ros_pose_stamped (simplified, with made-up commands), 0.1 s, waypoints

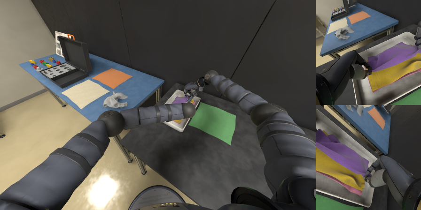R 681 -319 61, 3 -9 -100, 70 71 -4, 0, tips 16 39 123, 17 54 124, 7 45 63, -10 43 56, -22 41 51. L 543 -176 53, 23 -29 -93, -71 -70 4, 0, tips 11 -42 125, 17 -55 127, 6 -45 63, -10 -43 56, -22 -42 51. Base. Head -8 46. Camera 130 -12 581, 69 -10 -72, -14 -99 0
right_pose: {position: {x: 0.6814, y: -0.3189, z: 0.0615}, orientation: {x: 0.380, y: 0.924, z: -0.035, w: 0.031}}
right_gripper: {position: 0.0000}
right_thumb: {thumb_x: 0.0157, thumb_y: 0.0391, thumb_z: 0.1230}
right_index: {index_x: 0.0167, index_y: 0.0536, index_z: 0.1241}
right_middle: {middle_x: 0.0068, middle_y: 0.0448, middle_z: 0.0627}
right_ring: {ring_x: -0.0105, ring_y: 0.0426, ring_z: 0.0562}
right_little: {little_x: -0.0220, little_y: 0.0415, little_z: 0.0513}
left_pose: {position: {x: 0.5432, y: -0.1759, z: 0.0527}, orientation: {x: 0.907, y: -0.375, z: 0.166, w: 0.093}}
left_gripper: {position: 0.0000}
left_thumb: {thumb_x: 0.0115, thumb_y: -0.0420, thumb_z: 0.1247}
left_index: {index_x: 0.0170, index_y: -0.0546, index_z: 0.1265}
left_middle: {middle_x: 0.0061, middle_y: -0.0449, middle_z: 0.0626}
left_ring: {ring_x: -0.0101, ring_y: -0.0433, ring_z: 0.0557}
left_little: {little_x: -0.0218, little_y: -0.0417, little_z: 0.0508}
base: {forward: 0.0000, left: 0.0000, turn_left: 0.000}
head: {pan: -0.141, tilt: 0.802}

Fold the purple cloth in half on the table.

right_pose: {position: {x: 0.6662, y: -0.3331, z: 0.0474}, orientation: {x: 0.391, y: 0.919, z: -0.045, w: 0.024}}
right_thumb: {thumb_x: 0.0174, thumb_y: 0.0542, thumb_z: 0.1170}
right_index: {index_x: 0.0191, index_y: 0.0384, index_z: 0.1172}
right_middle: {middle_x: 0.0068, middle_y: 0.0448, middle_z: 0.0631}
right_ring: {ring_x: -0.0107, ring_y: 0.0428, ring_z: 0.0558}
right_little: {little_x: -0.0216, little_y: 0.0415, little_z: 0.0513}
left_pose: {position: {x: 0.5321, y: -0.1864, z: 0.0430}, orientation: {x: 0.906, y: -0.377, z: 0.166, w: 0.096}}
left_thumb: {thumb_x: 0.0173, thumb_y: -0.0676, thumb_z: 0.1137}
left_index: {index_x: 0.0213, index_y: -0.0280, index_z: 0.1137}
left_middle: {middle_x: 0.0061, middle_y: -0.0447, middle_z: 0.0632}
left_ring: {ring_x: -0.0104, ring_y: -0.0429, ring_z: 0.0557}
left_little: {little_x: -0.0209, little_y: -0.0404, little_z: 0.0518}
head: {pan: -0.129, tilt: 0.801}
